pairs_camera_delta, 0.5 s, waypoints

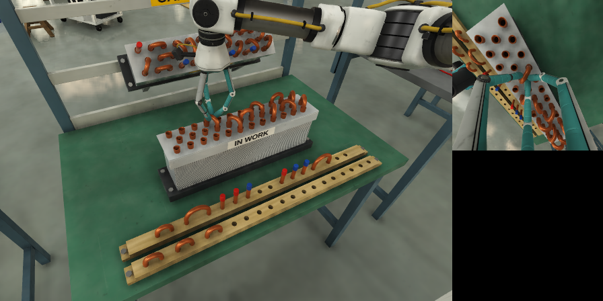R -37 -103 720, -2 71 71, 54 -59 61, 9, tips 0 -19 199, 6 4 199, -6 4 199. Base. Camera 620, 2 -71 -70

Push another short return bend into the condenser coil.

position x=+0 y=+1 z=+1 grip=+6 thumb thumb_x=+0 thumb_y=-4 thumb_z=+0 index index_x=+3 index_y=+2 index_z=+0 middle middle_x=-3 middle_y=+2 middle_z=+0
